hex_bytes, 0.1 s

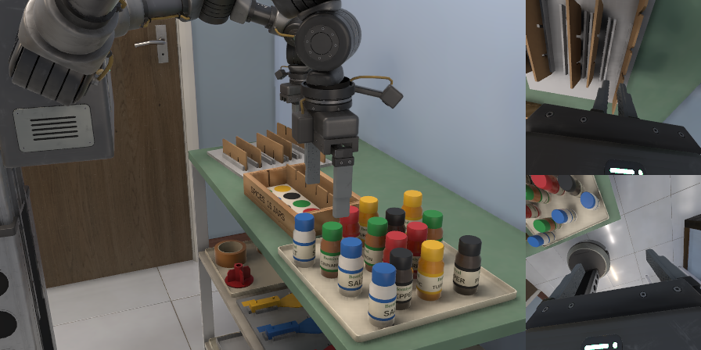R 81 323 761, 0 100 0, 23 0 -97, 110. L 98 491 1655, 0 100 0, 89 0 46, 16. Base. Camera 1375, -1 36 93, 100 2 0

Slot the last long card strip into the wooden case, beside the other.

800800800800800800000872839804800800800D9F800800800
